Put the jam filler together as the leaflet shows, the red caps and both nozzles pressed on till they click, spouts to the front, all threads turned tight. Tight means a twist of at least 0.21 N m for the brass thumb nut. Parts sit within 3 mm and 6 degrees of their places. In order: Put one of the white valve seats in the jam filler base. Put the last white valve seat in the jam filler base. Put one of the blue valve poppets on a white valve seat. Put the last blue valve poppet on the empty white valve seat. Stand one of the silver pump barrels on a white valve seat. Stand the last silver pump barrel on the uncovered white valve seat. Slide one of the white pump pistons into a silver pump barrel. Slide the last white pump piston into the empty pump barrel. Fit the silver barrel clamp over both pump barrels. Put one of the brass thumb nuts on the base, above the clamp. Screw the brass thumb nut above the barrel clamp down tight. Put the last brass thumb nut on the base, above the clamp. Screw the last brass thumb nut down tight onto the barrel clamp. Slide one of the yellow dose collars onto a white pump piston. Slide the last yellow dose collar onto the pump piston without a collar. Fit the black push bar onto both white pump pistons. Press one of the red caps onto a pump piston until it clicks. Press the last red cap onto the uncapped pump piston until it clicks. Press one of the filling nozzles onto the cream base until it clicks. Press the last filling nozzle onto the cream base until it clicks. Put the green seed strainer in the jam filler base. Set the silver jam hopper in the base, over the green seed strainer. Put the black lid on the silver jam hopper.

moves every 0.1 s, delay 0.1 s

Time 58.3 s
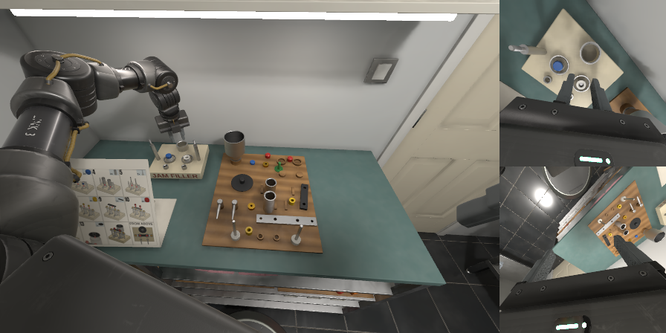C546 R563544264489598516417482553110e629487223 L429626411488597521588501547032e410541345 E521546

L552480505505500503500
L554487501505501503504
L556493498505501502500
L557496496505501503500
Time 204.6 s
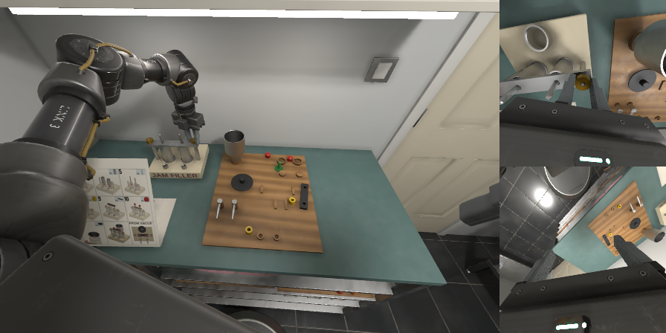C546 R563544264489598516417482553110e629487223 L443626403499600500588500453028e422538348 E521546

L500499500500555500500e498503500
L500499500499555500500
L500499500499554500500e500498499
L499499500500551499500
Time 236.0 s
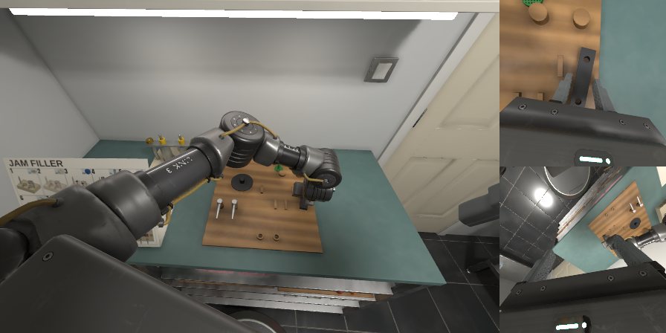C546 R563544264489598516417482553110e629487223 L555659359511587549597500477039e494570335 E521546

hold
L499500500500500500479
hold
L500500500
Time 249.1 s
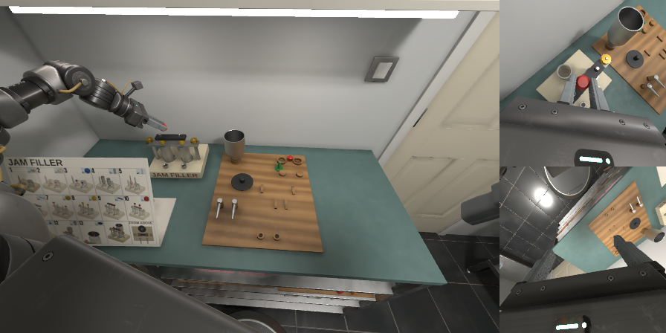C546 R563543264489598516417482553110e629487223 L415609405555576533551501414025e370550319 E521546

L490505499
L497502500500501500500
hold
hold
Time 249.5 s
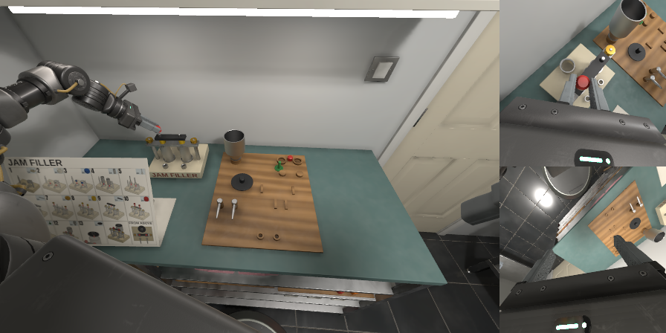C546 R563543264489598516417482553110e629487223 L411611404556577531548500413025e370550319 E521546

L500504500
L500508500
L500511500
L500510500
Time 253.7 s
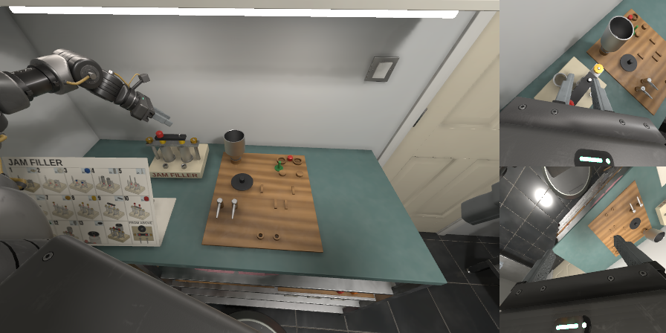C546 R563543264489598516417482553110e629486223 L426604407556577531548500412033e374542322 E521546

L553510509500501500500
L548510508
L540508506
L530506504
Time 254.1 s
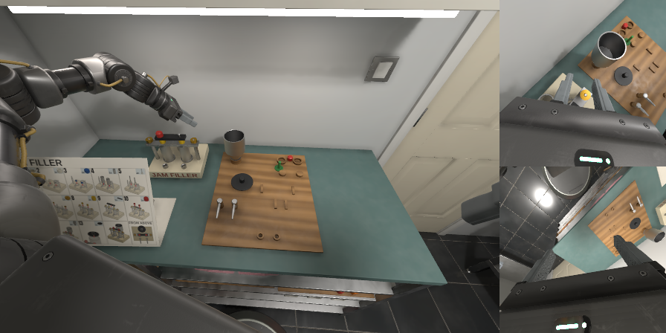C546 R563543264489598516417482553110e629486223 L447608411556577530547500412037e383542331 E521546

L516503502
L506501501
hold
hold
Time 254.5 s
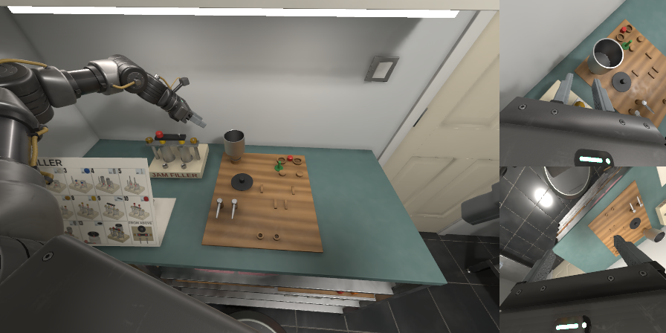C546 R563543264489598516417482553110e629486223 L454609412556577530547500412037e388543334 E521546

L499500500500501500500
L500500500
hold
B500500495
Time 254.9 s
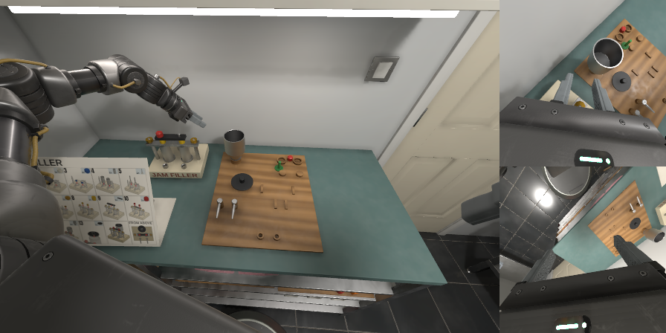C546 R563543264489598516417482553110e629487223 L453609412556577530547500412037e388543334 E521546

B500500482
L501499500 B500500464
R502500499 L503499500 B500500448
L504499500 B500500440
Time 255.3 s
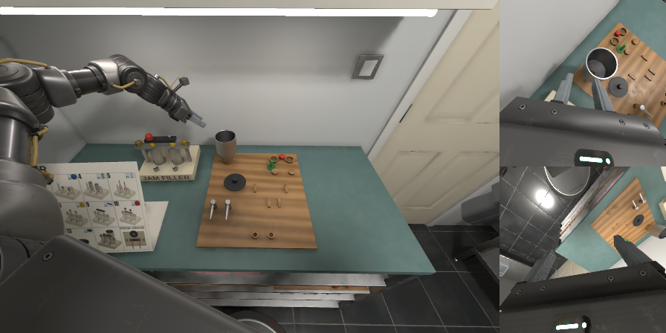C546 R563543263490598516417483553110e629486223 L454609412557577530547500412037e389543334 E521546

B500500439
L501499499 B500500447
B500500461
L497500500 B500500480
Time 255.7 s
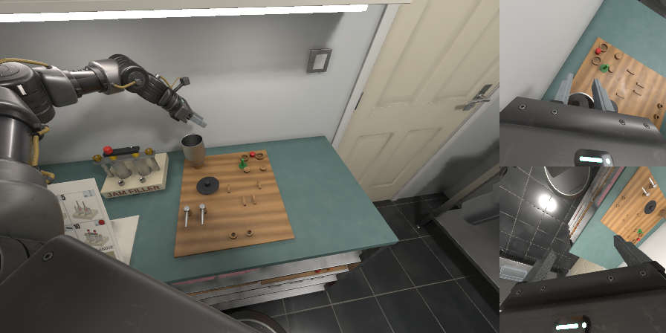C546 R563543263489598516417482553110e628487225 L454609412556577530547500412037e386543333 E521546

L496501500
R498500501 L496501500
hold
hold
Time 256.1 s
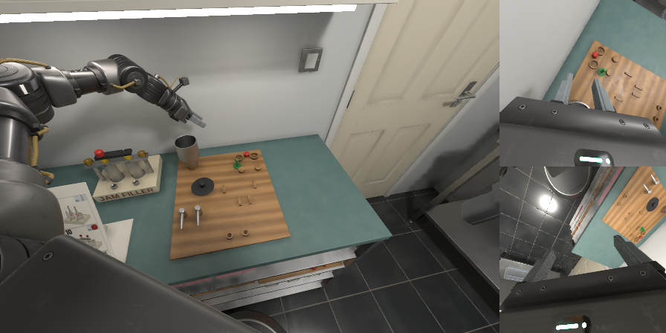C546 R563543263489598516417482553110e629487223 L453609412556577530547500412037e388543334 E521546

hold
L511506502
L521513505
L529523506500501499500
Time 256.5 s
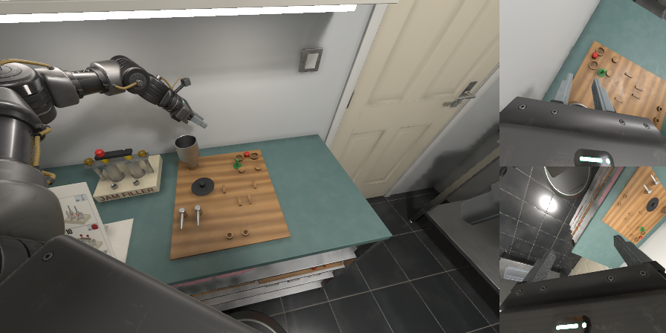C546 R563543264489598516417482553110e629487224 L456611413556577530547500412037e389543335 E521546

L532529506
L535534506
L537534506
L538535505
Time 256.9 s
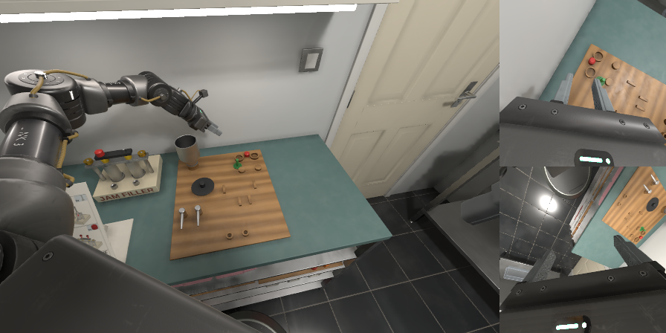C546 R563543263489598516417482553110e629486223 L469623415557577529546499411037e398549341 E521546

L538536505501501500500
L537536506
L537535507
L534532506500500500500
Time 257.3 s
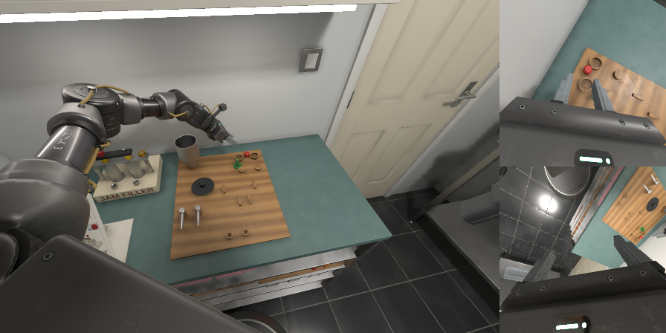C546 R563543264489598516417482553110e629486223 L485638418558576529545500411037e412559347 E521546

L529528504
L522521503
L516514502
L508507502
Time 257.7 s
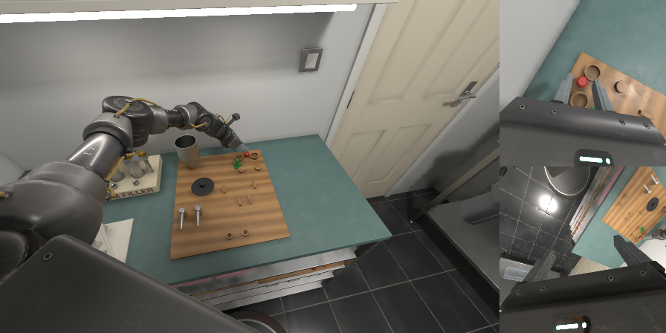C546 R563543264489598516417482553110e628486223 L496648419558577528545500410037e425567349 E521546

hold
hold
hold
L500509499
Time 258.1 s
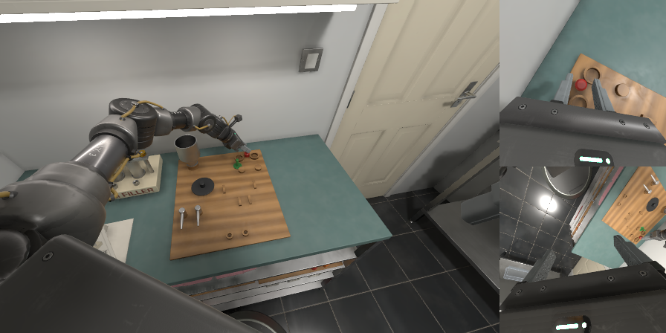C546 R563543264489598516417482553110e629486223 L497649420558577529545500411037e428569350 E521546

L501518499
L501522499
L500517500
L500511499
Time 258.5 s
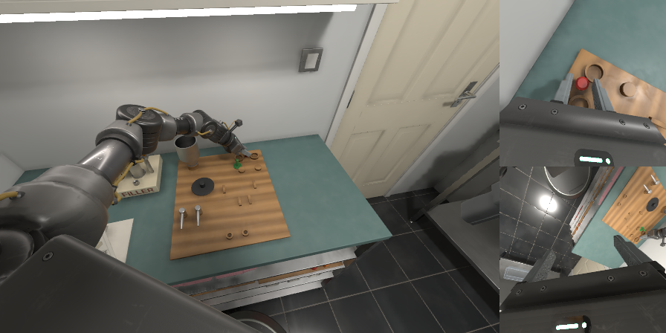C546 R563543264489598516417482553110e629486223 L498656420558577529545500411037e430573349 E521546

hold
hold
L499499500500500500479
hold
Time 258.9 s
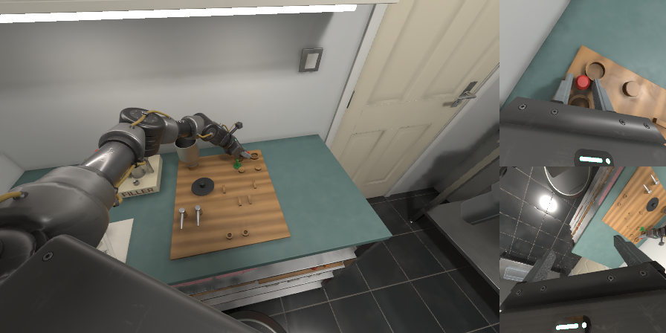C546 R563543264489598516417482553110e629487223 L498658419558577529545500411037e431575349 E521546

hold
L500500500
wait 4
L501500500
hold
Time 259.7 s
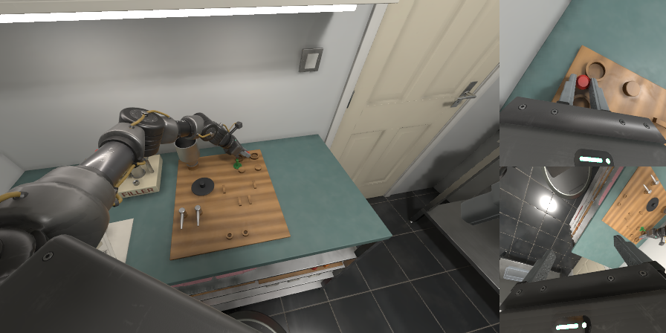C546 R563543264489598516417482553110e629487223 L498658419558577529545500411025e431575349 E521546

hold
hold
L500492500
L499482499
L496470499
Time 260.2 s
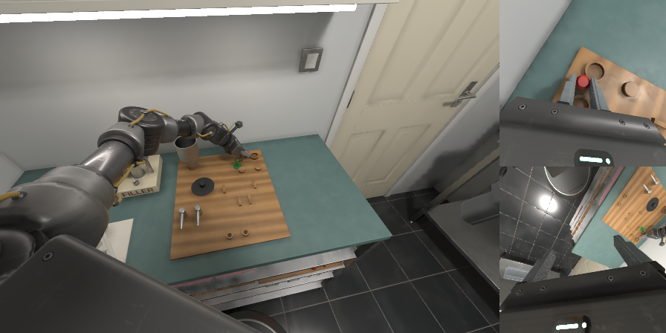C546 R563543264489598516417482553110e629487223 L498656419558577529545500411025e430574349 E521546

L492463498500501500500
L486456497
L482454496
L478453496500501500500
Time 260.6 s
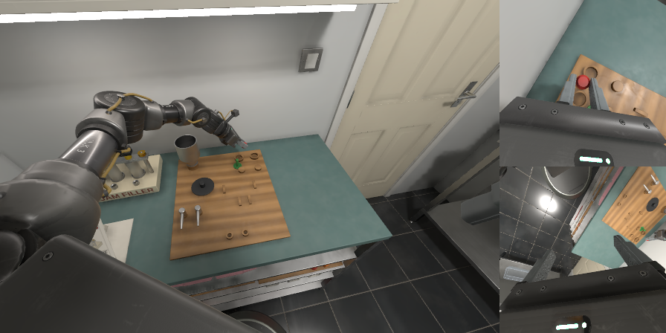C546 R563543264489598516417482553110e629487223 L493640418558576529544500410025e422564349 E521546

L476455495e472467494
L474455494
L474456494499501500500
L475459494
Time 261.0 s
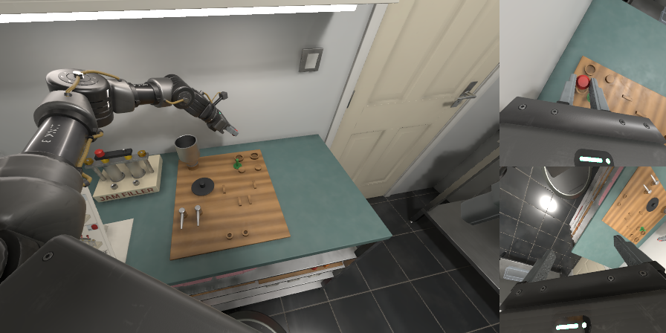C546 R563543264489598516417482553110e629487223 L483622416558576529544501410025e410551346 E521546

L476462495
L481469496500501500500
L486477498
L492487499
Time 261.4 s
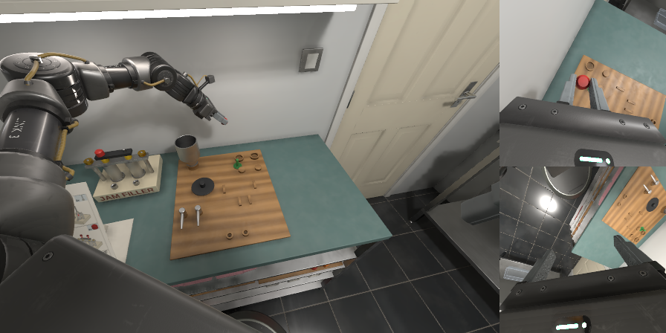C546 R563543264489598516417482553110e629487223 L475607415558576528543500410025e402542342 E521546

hold
hold
hold
hold
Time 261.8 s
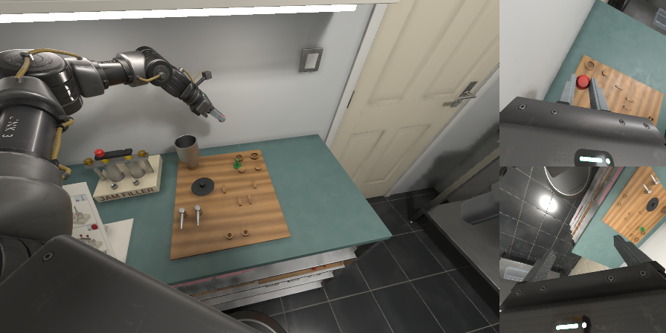C546 R563543264489598516417482553110e629487223 L473605414558576528542500409025e400541341 E521546

B500500504
B500500516
B500500534
L497500500 B500500551
B500500561
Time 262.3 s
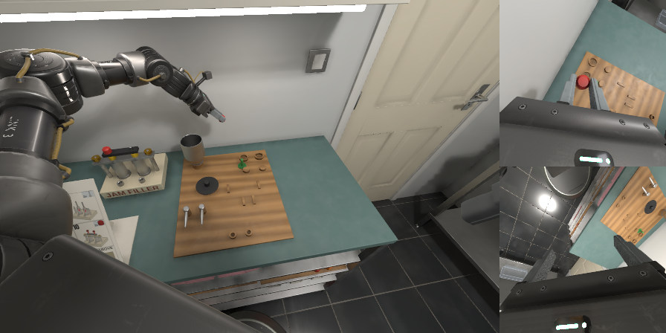C546 R563543264489598516417482553110e628487224 L473605414558577528542500409025e400541341 E521546

R497499501 L496500500 B500500566
B500500566
B500500561
B500500550
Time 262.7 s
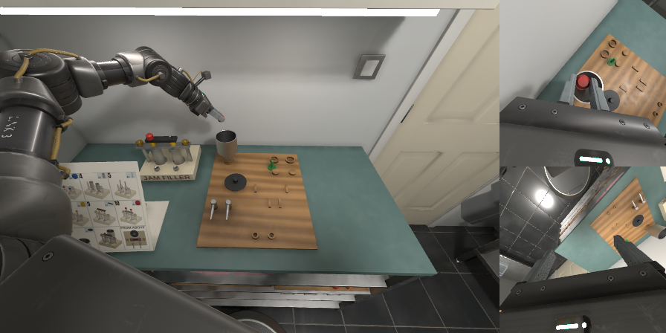C546 R563543264490598516417482553110e629486223 L473605414558576527543500409025e400541341 E521546

B500500535
L502500500 B500500516
L503500500
R502501499
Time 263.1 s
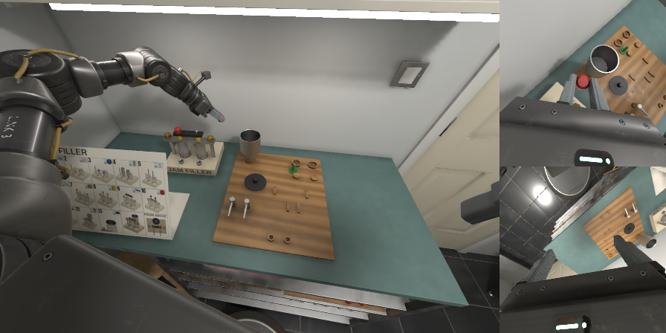C546 R563543264490598516417483553110e629486223 L473605414559576528542500409025e400541341 E521546

L502499499
hold
L499500500
hold
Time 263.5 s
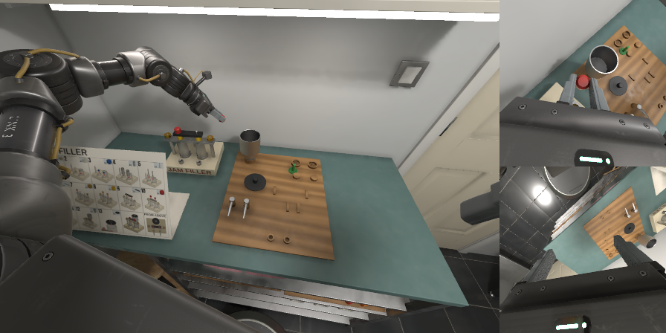C546 R563543264489598516417482553110e628487224 L473605414558576528542500409025e400541341 E521546

hold
hold
L489500498
L475501496
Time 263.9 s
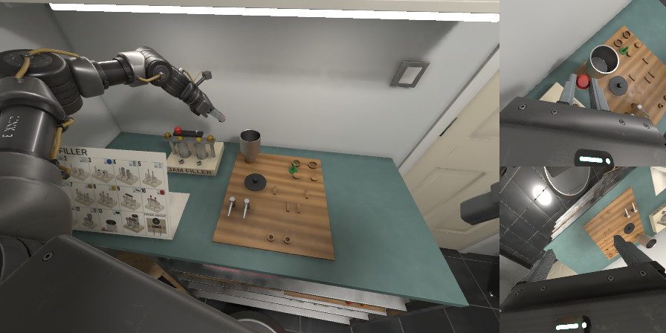C546 R563543264489598516417482553110e629487223 L473605414558576528542500409025e400541341 E521546

L462502494
L457504492500501500500
L457507491
L463508492500502500500
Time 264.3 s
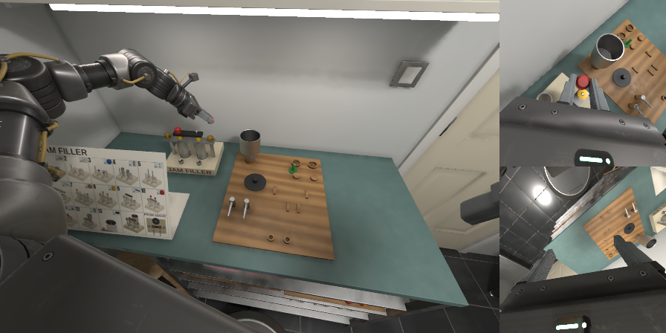C546 R563543264489598516417482553110e629487223 L460606412558576528542500409025e391542336 E521546

L473510494
L484511497
L493509498
hold
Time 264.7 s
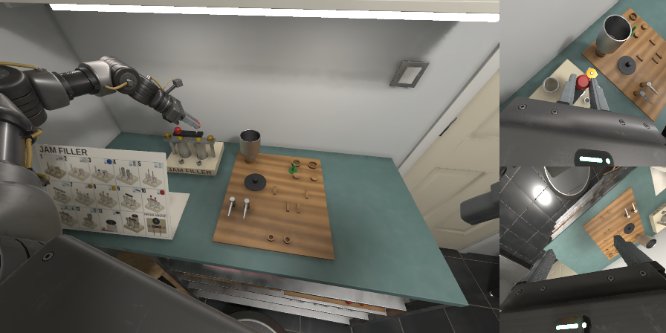C546 R563543264489598516417482553110e629487223 L448610409559576526541500409025e385544332 E521546

hold
hold
L500503499
L500507499499500500500
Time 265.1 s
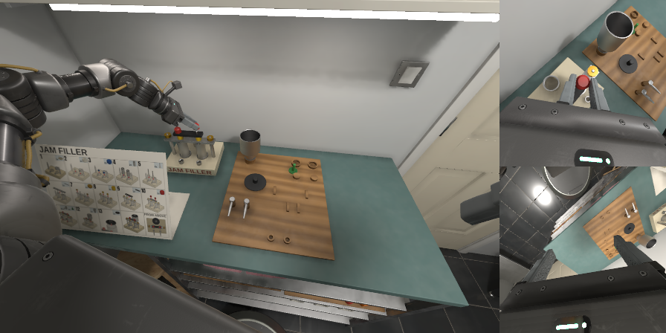C546 R563543264489598516417482553110e629487223 L447611409559576527541500409025e384545332 E521546

L499510499
L500510500
L500509500
L500509500
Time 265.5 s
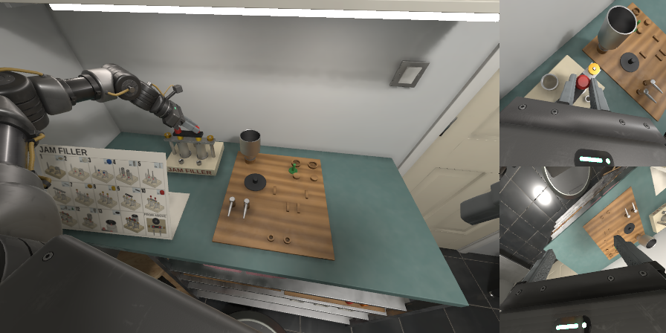C546 R563543264489598516417482553110e629486223 L447615409559577526541499409025e385546332 E521546

L500508500
L500507500
L499510499
L499513500
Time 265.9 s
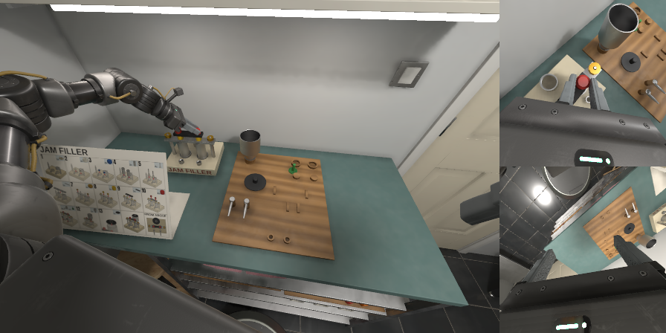C546 R563543264489598516417482553110e629487224 L447617410559576526541500409025e385548333 E521546

hold
hold
hold
L498507500
L498502500
